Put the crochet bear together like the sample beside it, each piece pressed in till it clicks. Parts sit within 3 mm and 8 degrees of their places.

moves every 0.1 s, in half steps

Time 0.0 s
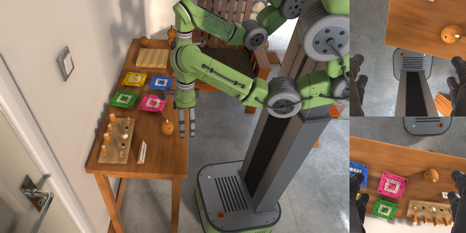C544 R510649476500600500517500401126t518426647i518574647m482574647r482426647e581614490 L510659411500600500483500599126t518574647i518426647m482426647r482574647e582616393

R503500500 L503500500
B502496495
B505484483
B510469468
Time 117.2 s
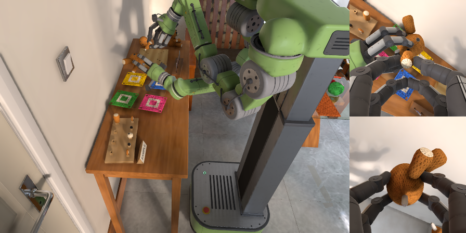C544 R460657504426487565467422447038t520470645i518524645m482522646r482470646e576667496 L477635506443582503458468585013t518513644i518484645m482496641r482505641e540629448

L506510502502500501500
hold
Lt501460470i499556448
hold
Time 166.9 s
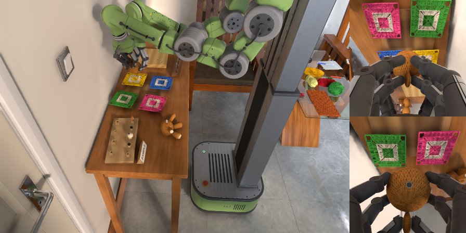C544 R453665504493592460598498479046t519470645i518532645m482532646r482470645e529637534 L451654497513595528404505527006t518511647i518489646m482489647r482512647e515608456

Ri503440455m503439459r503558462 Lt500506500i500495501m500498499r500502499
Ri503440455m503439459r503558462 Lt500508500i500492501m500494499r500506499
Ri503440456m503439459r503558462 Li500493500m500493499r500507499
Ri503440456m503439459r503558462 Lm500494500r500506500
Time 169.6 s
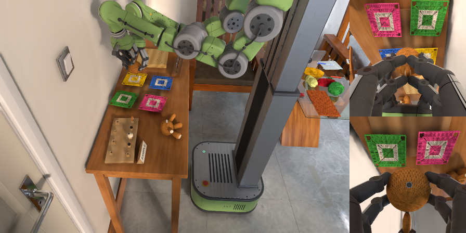C544 R453665504493592460598498479046t519470645i518532645m482532646r482470645e529637534 L450650496514595529404506527000t518505647i518491647m482493647r482507647e515606456

R501490498i503440455m503439459r503558462 L508518503t500487493i500517491m500518491r500483491
R500484497499500502500i503440455m503439459r503558462 L508520503500500497500t500490496i500511495m500511495r500489495
R501480496i503440455m503439459r503558462 L510522503t500495498i500505498m500505498r500494498
R498478496498498503500i503440455m503439459r503558462 L509524501
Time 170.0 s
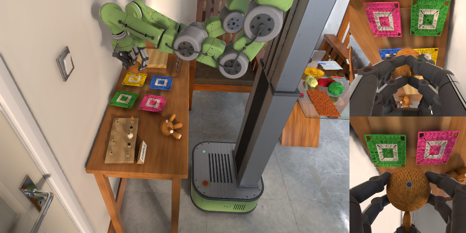C544 R454665504494592460598497478046t519470645i518532646m482532646r482470646e529637534 L451651497514595529404506527000t518503647i518492646m482494646r482507646e515607456

R498476496t499546475i500439459m500439458r500559459 L509524501t500497498i500505498m500505498r500494498
hold
Li500505498
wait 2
R498482499499500502500 L508514499t500499498i500503498m500504499r500496499
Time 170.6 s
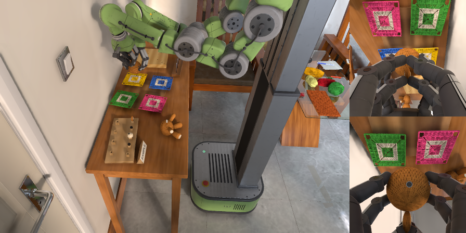C544 R453665504494591460598498479047t519470645i518532646m482532646r482470646e529637534 L451652497514594530404506527000t518504646i518492646m482493646r482507645e515607456

R500488500 L508504496t500506499i500497499m500498500r500503500
R502494501502502501500 L501488488t500514500i500490500m500490501r500510501
R502500501 L490478476496498499500t500515501i500488501m500487501r500512501
L470498456496492502500t500510501m500489501r500511501
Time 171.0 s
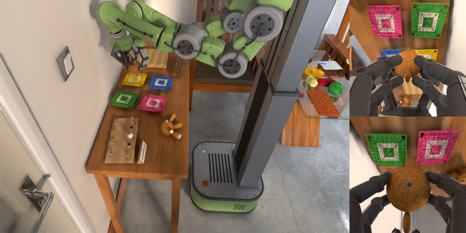C544 R453664504493592460598498478046t519470645i518532645m482532645r482470645e529637534 L449649493514595528404507526020t518518646i518483646m482484646r482516646e514605455

L454534437496488505500r500505500
L449560427496484505500
R503500500 L459568424496484505500
L480572422496482505500t500499500i500501500
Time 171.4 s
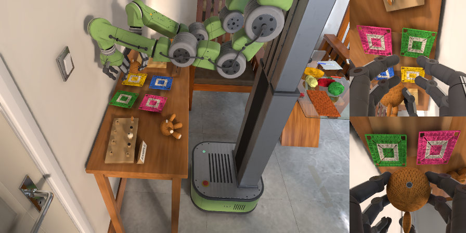C544 R453665504493592460598498478046t519470645i518532645m482532645r482470645e529637534 L439662479509596527401505515025t518520647i518480647m482480647r482520646e510610450

L504572419495482506500
L532570422495482506500
L551566426496484505500
L559566432496486505500
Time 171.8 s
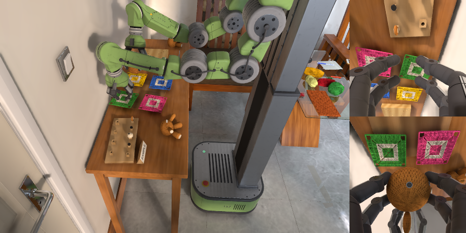C544 R454665504493592460598498478046t519470645i518532645m482532645r482470645e529637534 L445676462502597526400501503023t518519647i518481647m482480647r482520646e519622442

L554566438498488503500
L540566458499490502500
L523562475497494500500
L510546490
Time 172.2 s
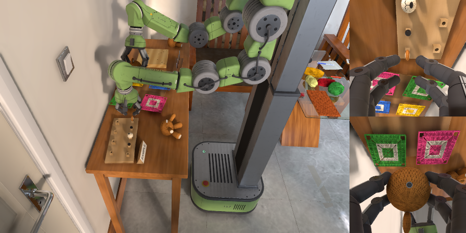C544 R454665504493592460598498478046t519470645i518532645m482532645r482470645e529637534 L452690454499597525400500497023t518519647i518481647m482480647r482520646e530631439

L504528498
R502498501 L502512501
hold
hold
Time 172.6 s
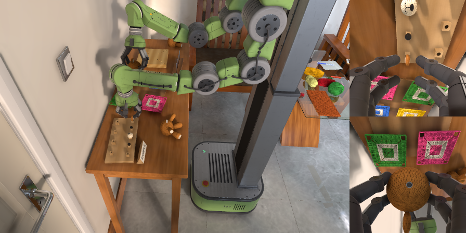C544 R453665504493592460598498478046t519470645i518532645m482532645r482470645e529637534 L452692454499597524400500497023t518519647i518481647m482480647r482520646e530633439

hold
hold
L502508501
L502518501
L503534502
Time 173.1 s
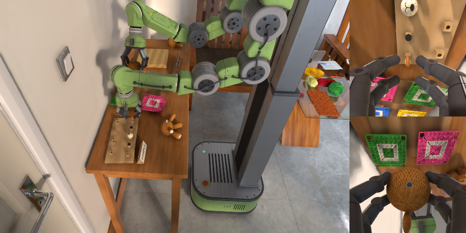C544 R453665504493592460598498478046t519470645i518532645m482532645r482470645e529637534 L452694454499597524400500497023t518519647i518481647m482480647r482520646e530633439

L503544502
L504548501
L503542500
L501530498
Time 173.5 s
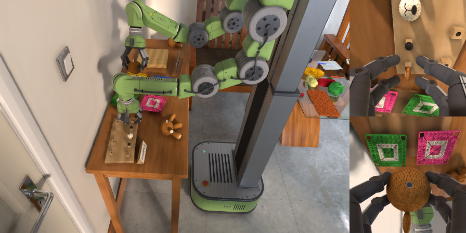C544 R453665504493592460598498478046t519470645i518532645m482532645r482470645e529637534 L453704454499597524400500497023t518519647i518481647m482480647r482520646e530636439

L501518498
L502506501
hold
hold
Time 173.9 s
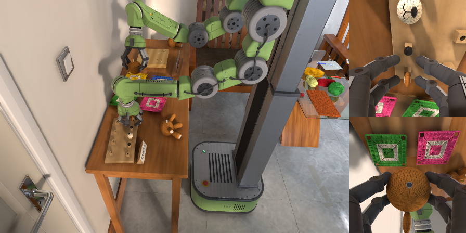C544 R453665504493592460598498478046t519470645i518532645m482532645r482470645e529637534 L452706454499597524400500497023t518519647i518481647m482480647r482520646e530637439

L503498500
Lt500497500i500503500m500503500r500498500
Lt500495500i500505500m500505500r500496500
Lt500495500i500505500m500505500
Lt500495500i500505500m500505500r500496500
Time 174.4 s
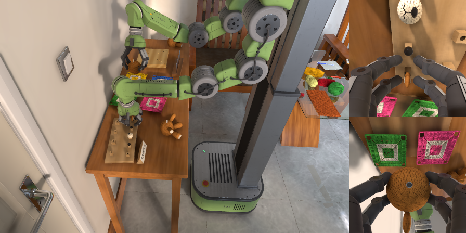C544 R453665504493592460598498478046t519470645i518532645m482532645r482470645e529637534 L452706454499597524400500497015t518515647i518485647m482484647r482517646e530637439

Li500504500m500504500r500496500
Lm500503500r500496500
Lt500496499i500506498m500506498r500495499
Lt500489495i500516493m500516493r500485494
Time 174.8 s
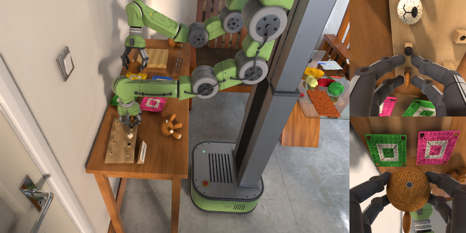C544 R453665504493592460598498478046t519470645i518532645m482532645r482470645e529637534 L452706454499597524400500497006t518511646i518489646m482488646r482513646e530637439

Lt500501500i500499500m500501500r500499500
R503498500500502497500 Li500495502m500499501
R502498501500508497500 L502496501t500504502r500499501
R502498501499516494500 L502490501
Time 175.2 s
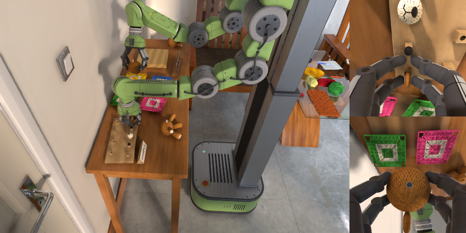C544 R453665504493592460597497476046t519470645i518532645m482532645r482470645e529637534 L452706454499597524400500497006t518511646i518489646m482488647r482513647e530637439

R503500500498522489500 L503486500
R503498500498528486500 L503482500
R502498501498534486500 L502478501
R502498501498536486500 L502472501r500498499
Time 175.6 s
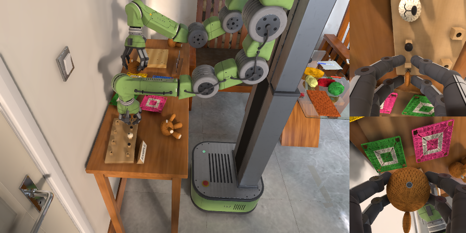C544 R453665504494592460590488458046t519470645i518532645m482532645r482470645e529637534 L452703454499597524400500497007t518512647i518489646m482488647r482512647e530636439

R503500500498536486500 L502468504502498501500
R503500500496534485500 L504462508
R503500500496534485500 L507458510502496504500m500501499r500498499
R502498501499536484500 L508456516504494505500
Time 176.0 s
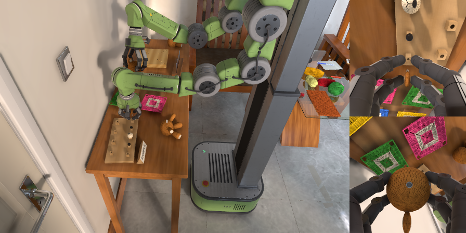C544 R453665504493591460575478437046t519470645i518532645m482532645r482470645e528638534 L453695456497597525400498495007t518512647i518489646m482488647r482511647e532635439

R502498501499536484500 L510456520504492505500m500502499
R503498500498536486500 L511458525504490508500
R502498501496536485500 L512458531506488509500
R502498501496534485500 L514460535507488510500
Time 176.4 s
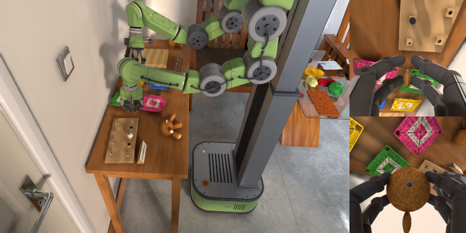C544 R453665504493591460553470421046t519470645i518532645m482532645r482470645e528639534 L455687461490596528401493488007t518512647i518489646m482488647r482511647e538635440

R503498502498534486500 L514460535507488510500m500503499
R504500501499536484500 L515462533507488510500
R503498500499536484500 L514462535507486510500
R501498498496534485500 L517462534507486510500
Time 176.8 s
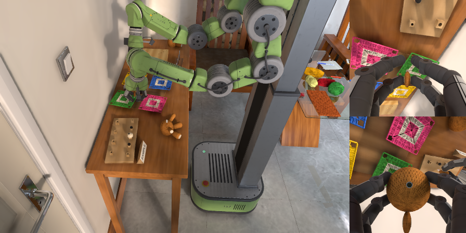C544 R453665504493592461527464411046t519470645i518532645m482532645r482470645e528639534 L457678468480593531403486478007t518512647i518489646m482488647r482511647e545637441

R501498498496534485500 L514462535507488510500m500503499
R502498501498536486500 L514462535507488510500
R502498501498536486500 L514462535506486512500
R503500500498536486500e497504500 L516462536506486512500m500503499e528498503
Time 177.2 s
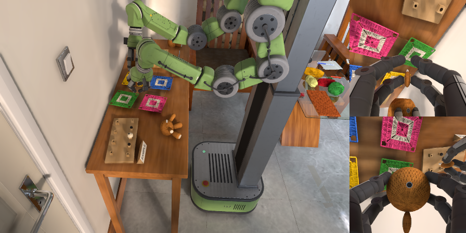C544 R453665504493591460500460408046t519470645i518532645m482532645r482470645e528640534 L460671475470589533407480468007t518512647i518489646m482488647r482512647e551638442

R503498500496534485500 L516462536507486510500r500498499
R503498500496534485500 L514460535507488510500
R502498501499536484500 L514460535507488510500m500503499
R502500501499536484500 L514462535506486512500
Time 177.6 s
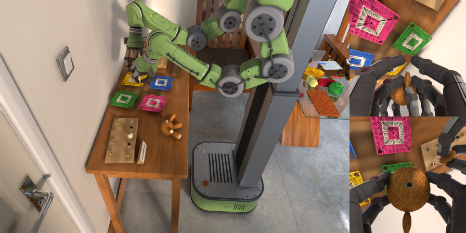C544 R453665504493591460472460413046t519470645i518532645m482532645r482470645e527641534 L462662483460585534413475458007t518512647i518489646m482488647r482512647e556638443

R503500500498534486500 L515464533506486512500
R503500500496534485500 L515462533507488510500
R503498500496534485500 L514462535507488510500m500503499
R502498501498532486500 L513462537507486510500
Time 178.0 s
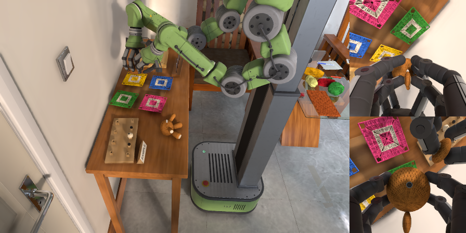C544 R453665504493591460447463424046t519470645i518532645m482532645r482470645e527641534 L465655490450580533419471449007t518512647i518489646m482488647r482512647e560639443

R502498501498528489500 L513466537506486512500
R501498498500520493500 L508476533506488509500r500497499
R503498500501512496500 L502490528504492508500
L494502518504496505500
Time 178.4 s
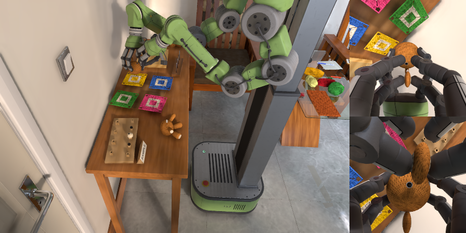C544 R453665504493592461434466433046t519470645i518532645m482532645r482470645e527642534 L466650497442575531426468441007t518512647i518489646m482489647r482512647e561640444

L491514509
L493516503
L494514501
L497508500
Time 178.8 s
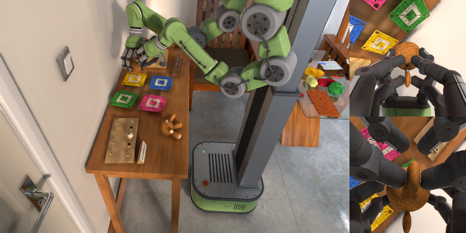C544 R453665504493592461433466434046t519470645i518532645m482532645r482470645e527642534 L464653498441574532427468440007t518512647i518489646m482489647r482512647e560641444

L500504500m500504500
hold
hold
Lm500503499
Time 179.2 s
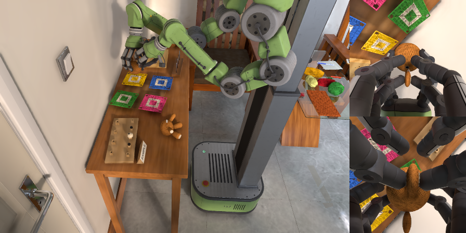C544 R453665504493592461433466434046t519470645i518532645m482532645r482470645e527642534 L463653498441574532427468440007t518512647i518489646m482489648r482512647e560641444

Lm500503498r500496499
hold
hold
R501498498
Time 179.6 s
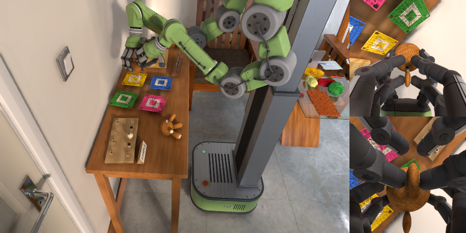C544 R453665504493592461433466434046t519470645i518532645m482532645r482470645e527642534 L463653498441574532427468440007t518512647i518489646m482489647r482512647e560641444

hold
hold
hold
R503498500 L500500500500498500500m500503498
L500502500503496500500
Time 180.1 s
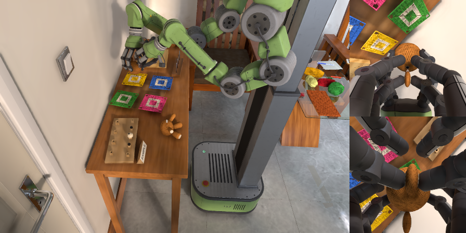C544 R453665504493592461433466434046t519470645i518532645m482532645r482470645e527642534 L463654498441574531427468439007t518512647i518489646m482489646r482511647e560641444

L497506500504496498500
L497510500
L496512502
L496512502
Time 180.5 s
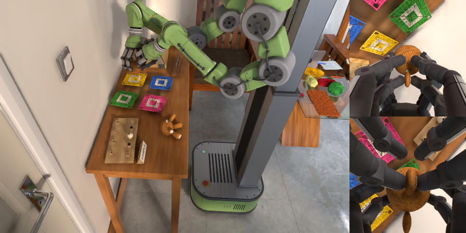C544 R453665504493592461433466434046t519470645i518532645m482532645r482470645e527642534 L462656499441575532428469438007t518512647i518489646m482488646r482511647e560642444

L496508502m500503499
hold
L501502498
hold
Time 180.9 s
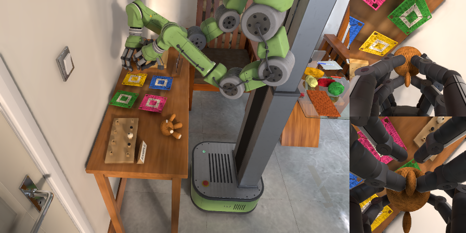C544 R453665504493592461433466434046t519470645i518532645m482532645r482470645e527642534 L461657499441574532428469438007t518512647i518489646m482488646r482511647e560642444

hold
L502498501r500497498
Lt500503500i500497500m500501500r500499498
Lt500508500i500492500m500495500r500506499
